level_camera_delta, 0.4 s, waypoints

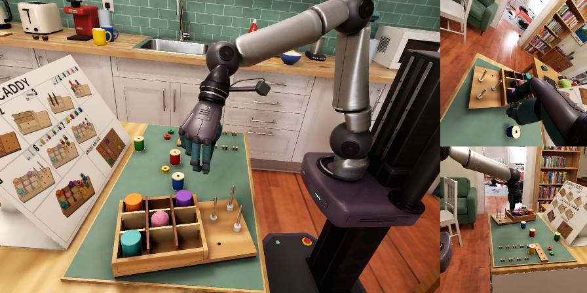R -2 338 471, 0 100 -2, -31 -2 -95, 6, tips 15 35 125, 24 57 126, 6 56 125, -10 42 56, -22 42 51. Base. Camera 1310, 5 52 85, 100 -10 0

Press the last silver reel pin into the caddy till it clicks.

R534492388499469500494t501515495i498493497m500495497r500500501l501499501 B500500500
